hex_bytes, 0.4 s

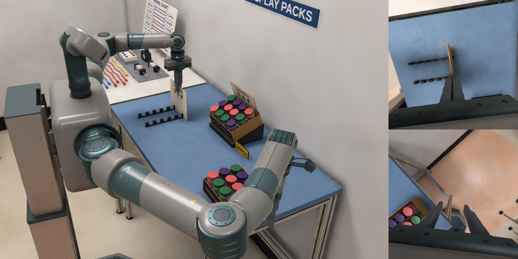R 236 849 881, 0 100 0, -34 0 -94, 66. L -81 883 1815, 0 100 0, 89 0 46, 2. Base. Camera 1025, 0 53 85, 100 0 0

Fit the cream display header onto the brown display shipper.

8008008008008008007B57FF7FB61D800800800FF5800800800
